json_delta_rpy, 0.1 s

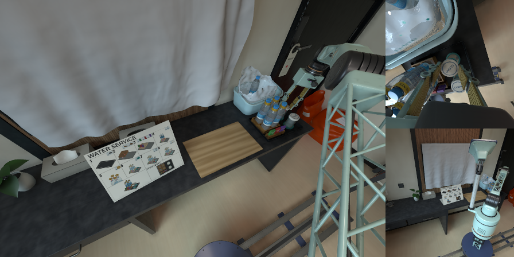R 1073 31 125, -14 13 -98, 33 -93 -17, 61. Base. Camera 49 245 820, 58 30 -76, 46 -89 0

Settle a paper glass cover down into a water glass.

{"arm": {"position": {"x": -0.2, "y": 0.8, "z": 0.5}, "rotation": {"roll": -0.7, "pitch": -0.9, "yaw": 0.0}}}
